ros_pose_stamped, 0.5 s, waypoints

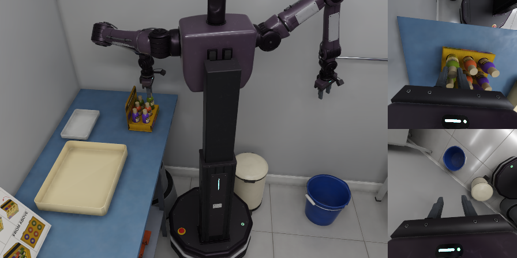R 136 -599 1042, 14 -21 -97, -45 86 -26, 44. L 397 300 943, 0 0 -100, -97 23 0, 22. Base. Camera -1246 249 2109, 74 -9 -66, -13 -99 -1
right_pose: {position: {x: 0.1363, y: -0.5989, z: 1.0421}, orientation: {x: -0.240, y: 0.962, z: -0.122, w: 0.044}}
right_gripper: {position: 0.0439}
left_pose: {position: {x: 0.3969, y: 0.2997, z: 0.9433}, orientation: {x: 0.622, y: -0.783, z: 0.000, w: 0.000}}
left_gripper: {position: 0.0219}
base: {forward: 0.0000, left: 0.0000, turn_left: 0.000}

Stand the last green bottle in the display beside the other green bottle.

right_pose: {position: {x: 0.1356, y: -0.5988, z: 1.0422}, orientation: {x: -0.240, y: 0.962, z: -0.122, w: 0.044}}
left_pose: {position: {x: 0.3969, y: 0.2997, z: 0.9164}, orientation: {x: 0.622, y: -0.783, z: 0.000, w: 0.001}}
left_gripper: {position: 0.0319}
base: {forward: 0.0001, left: 0.0000, turn_left: 0.000}
